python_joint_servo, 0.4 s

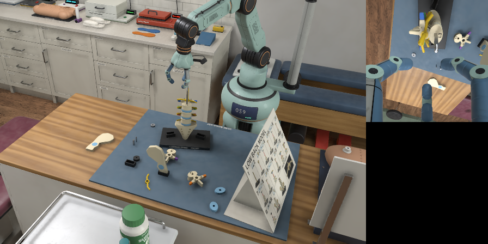R joints 24 23 77 -5 77 -13, 479 -244 331, -6 -10 -99, 98 -19 -4, 50, tips 0 -33 145, 28 16 145, -28 16 145. Torso joints 321. Base. Camera 1747 229 1054, -77 -28 -57, -36 93 3
arm.servo_j([0.427, 0.402, 1.347, -0.091, 1.343, -0.221])
arm.gripper.move(0.050)
arm.move_thumb(0.000, -0.033, 0.145)
arm.move_index(0.028, 0.016, 0.145)
arm.move_middle(-0.028, 0.016, 0.145)
torso.move(0.321)
base.move(0.000, 0.000, 0.000)

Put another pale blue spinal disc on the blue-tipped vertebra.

arm.gripper.move(0.142)
arm.move_thumb(0.000, -0.082, 0.146)
arm.move_index(0.071, 0.041, 0.147)
arm.move_middle(-0.071, 0.041, 0.147)
